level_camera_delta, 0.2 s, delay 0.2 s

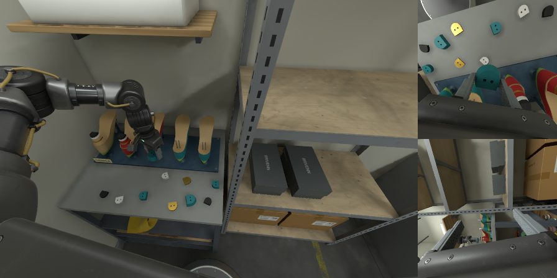R 215 774 -106, 14 -10 98, 14 99 8, 110. L -239 554 434, -1 100 0, -85 -1 53, 51. Base. Camera 748, 0 73 69, 100 0 0

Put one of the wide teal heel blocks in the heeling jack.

R500500500 L575488573500452499497
